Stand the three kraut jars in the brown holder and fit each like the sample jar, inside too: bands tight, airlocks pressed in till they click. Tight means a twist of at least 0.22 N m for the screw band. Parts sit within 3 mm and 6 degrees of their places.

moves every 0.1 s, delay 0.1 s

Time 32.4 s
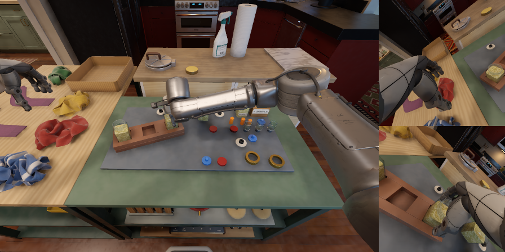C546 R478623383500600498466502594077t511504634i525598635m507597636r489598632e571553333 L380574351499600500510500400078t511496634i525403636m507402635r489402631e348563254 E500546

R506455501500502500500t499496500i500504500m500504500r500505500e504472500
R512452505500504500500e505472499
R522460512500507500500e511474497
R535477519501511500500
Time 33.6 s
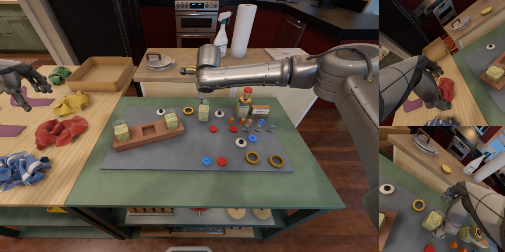C546 R516609405500600500508500600085t510500634i525601635m507602636r489603632e589545329 L380574351500600500510500400078t511496634i525403636m507402635r489402631e347563255 E500546

R508514502
hold
hold
R500499499500500500500
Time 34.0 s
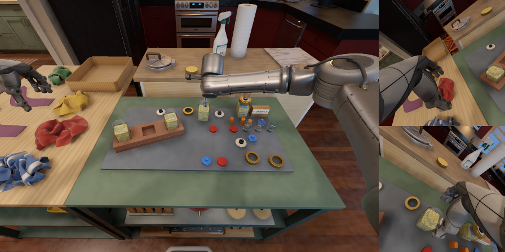C546 R519614406500600500510500599085t510500634i525601635m507602636r489603632e589548329 L380574351500600500510500400078t511496634i525403636m507402635r489402631e347563254 E500546

hold
hold
hold
R501504498
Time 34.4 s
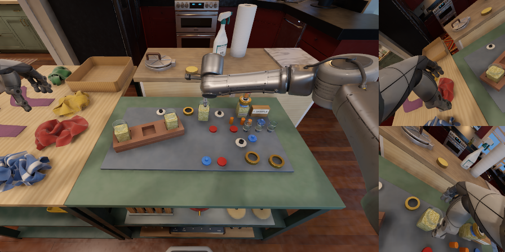C546 R518614406500600500510500599085t510500634i525601635m507602636r489603632e589548329 L380574351499600500510500400078t511496634i525403636m507402635r489402631e347563254 E500546

R501511498
R500519498
R500524499i500498500m500499500r500499500
R501526499t501504500i500495500m500495500r500496500
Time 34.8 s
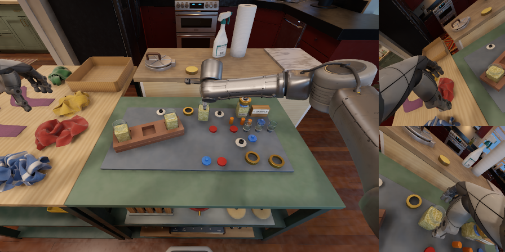C546 R518621406500600500510500599085t510500634i525601635m507602636r489602632e588553329 L380574351499600500510500400078t511496634i525403636m507402635r489402631e347563255 E500546

R502526499t501507500i500495500m500492500r500492500e493515502
R501521499t502510500i500495500m500495500r500491500
R501515499t501504500i500494500m500495500r500496500
R501508498t501504500i500491500m500494500r500495500
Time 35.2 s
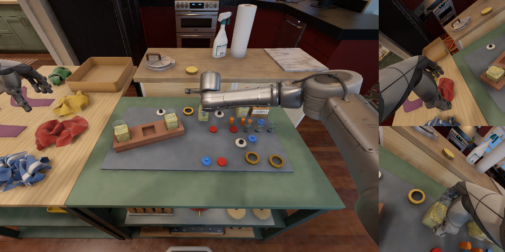C546 R518631406500600500510500599069t512509634i525594635m507595636r489593632e587558329 L380575351500600500510500400078t511496634i525403636m507402635r489402631e347564254 E500546

R501503499t501505500i500490500m500491500r500493500
Rt501509500i500490500m500490500r500490500
Rt502510500i500495500m500495500r500495500
Rt500499500i500501500m500495500r500495500
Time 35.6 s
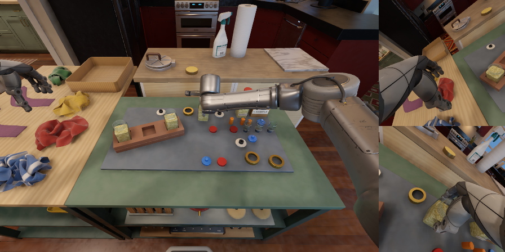C546 R518632406500600500510500599056t512513634i525586635m507585636r489585632e587559329 L380575351500600500510500400078t511496634i525403636m507402635r489402631e347564254 E500546

Rt500506499i500496499m500498499r500499500
Rt501515498i500491499m500496498r500498499
Rt501523496i499487498m500494498r500497499
R501498498t501521497
R501493499t501522497i499486498m499492499
R501486499t501522497
R501476499t501522496
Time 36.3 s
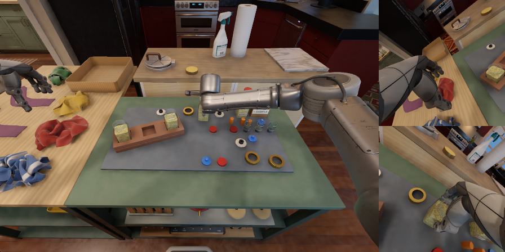C546 R518630406500600500510500599053t513515634i525583635m506584635r489584631e587558329 L380575351500600500510500400078t511496634i525403636m507402635r489402631e347563254 E500546

R501470498t501523496i499487498
R501472499t501523496
R500480499t501523496
R501489499t501523496
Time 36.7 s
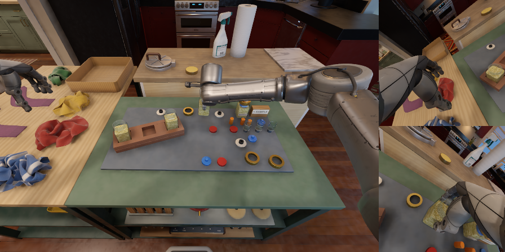C546 R518620406500600500510500599053t513515634i525583635m506584636r489584631e589553329 L380575351499600500510500400078t511496634i525403636m507402635r489402631e347564254 E500546

Rt501523496m500493498
Rt501523496
Rt501523496
R500497499t501523496
R495492497500499500500t501523496e494494502 Le500501502
R489486493500498500500t501523496e493489503
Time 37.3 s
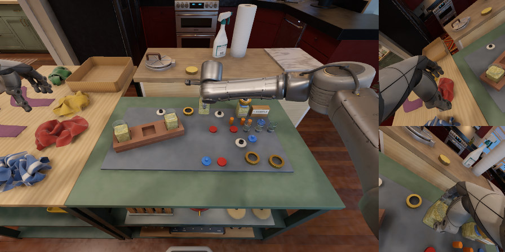C546 R518619406500600500510500599053t513515634i525583635m506584635r489584631e588551329 L380575351499600500510500400078t511496634i525403636m507402635r489402631e347563254 E500546

R481476488500496500500t501523496
R473468485500495500500t501523496
R468463483500494500500t501523496
R465462481499493500500t501523496
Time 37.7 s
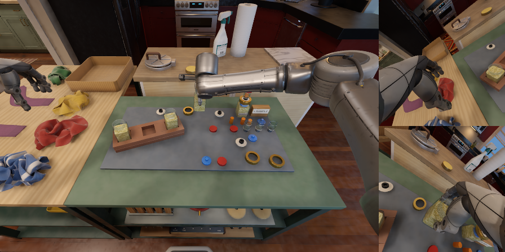C546 R509608402500600500505500600053t513515634i525583635m506584635r489584631e584544330 L380574351499600500510500400078t511496634i525403636m507402635r489402631e347563254 E500546

R463463480499492500500t501523496e478478504
R460467479500491500500t501523496e476482504
R457476477500491500500t501523496e474489504
R454487476499491501500t500523496e471494504
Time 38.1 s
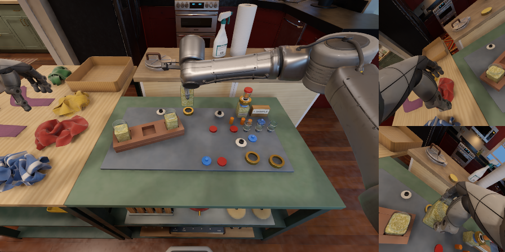C546 R492595394500600500493500600053t513515634i525583635m506584635r489584631e576537331 L380574351499600500510500400078t511496634i525403636m507402635r489402631e347563254 E500546

R452493475499490501500t500523496e468497504
R452497475500490501500t500523496e468499503
R452500475500490501500t500523496e465503503
R454506475500491501500t500523496e466506502
